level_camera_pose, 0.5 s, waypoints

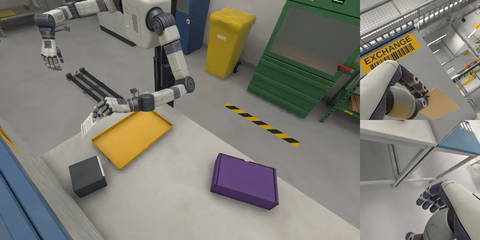R -653 616 938, -1 99 13, 13 13 -98, 52, tips 15 13 124, 21 80 125, 4 80 126, -13 81 121, -28 83 109. L -314 585 530, -78 50 -39, 44 87 23, 0, tips 15 -40 124, 24 -50 125, 6 -52 125, -10 -43 56, -22 -42 51. Base. Camera 1663, 6 74 67, 100 -8 0
R337654484499599513513513402052t500500500i500500500m500500500r500500500l500500500 L422646382422550461544587523000t500500500i500500500m500500500r500500500l500500500 B500500500

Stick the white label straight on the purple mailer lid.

R337654484498599513513514402051i500501500l500500501 L422646382422549461544587523000t502488495i498507497m499506497 B487589624
